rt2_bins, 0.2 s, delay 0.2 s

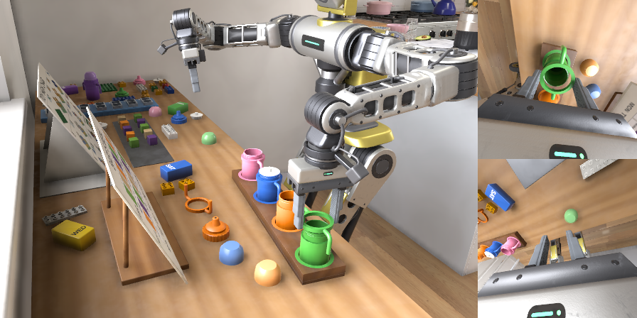R 419 -176 193, -7 22 -97, -25 -95 -20, 34. L 414 519 112, 0 -1 -100, 99 -12 0, 63. Base. Camera 821 1077 543, -37 -83 -42, -92 40 1

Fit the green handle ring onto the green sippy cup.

0 128 128 128 128 128 128 175 128 128 128 128 128 129 133 128 128 128
